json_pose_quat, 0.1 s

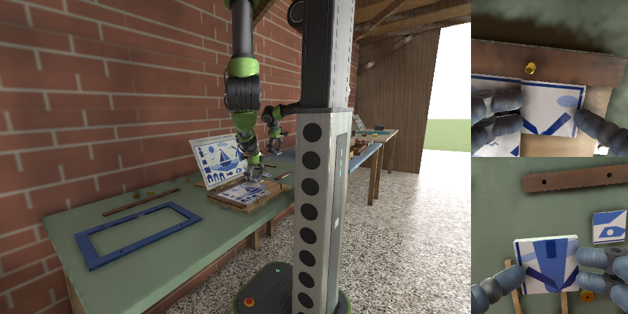R 249 -273 118, -1 0 -100, 0 100 0, 42, tips 0 -29 129, 12 30 131, -12 30 131. L 210 -14 22, 0 0 -100, 2 -100 0, 42, tips 0 29 129, 12 -30 131, -12 -30 131. Base. Camera -388 800 358, 65 -73 -21, -75 -66 -3
{"right": {"position": [0.249, -0.273, 0.118], "rotation": [0.004, 0.000, -1.000, 0.001], "gripper": 0.042, "thumb": [0.000, -0.029, 0.129], "index": [0.012, 0.030, 0.131], "middle": [-0.012, 0.030, 0.131]}, "left": {"position": [0.210, -0.014, 0.022], "rotation": [0.001, -1.000, -0.008, 0.000], "gripper": 0.042, "thumb": [0.000, 0.029, 0.129], "index": [0.012, -0.030, 0.131], "middle": [-0.012, -0.030, 0.131]}, "base": [0.000, 0.000, 0.000]}

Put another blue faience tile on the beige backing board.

{"right": {"position": [0.250, -0.272, 0.118], "rotation": [0.005, 0.000, -1.000, 0.001], "gripper": 0.027, "thumb": [0.000, -0.009, 0.118], "index": [0.012, 0.015, 0.126], "middle": [-0.012, 0.013, 0.124]}, "left": {"position": [0.211, -0.013, 0.020], "rotation": [0.002, -1.000, -0.009, -0.001], "gripper": 0.028, "thumb": [0.000, 0.027, 0.128], "index": [0.012, -0.028, 0.130], "middle": [-0.012, -0.028, 0.130]}}
